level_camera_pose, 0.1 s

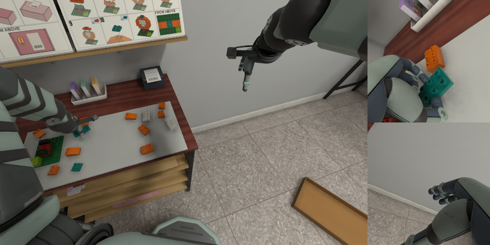R 184 294 400, 0 100 0, 14 0 99, 81, tips 13 -10 103, 18 89 104, 3 90 105, -11 90 102. L -433 553 373, 0 100 -1, 67 -1 -74, 16, tips 14 -20 91, 14 -60 91, 5 -38 53, -8 -37 47. Base. Camera 1398, 0 79 61, 100 0 0
R546574350500600500514500599081t500500500i500500500m500500500r500500500 L392638343500600499567499426016t500500500i500500500m500500500r500500500 B500500500

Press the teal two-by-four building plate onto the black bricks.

L384634339499600499584500446001t501488495i502513495
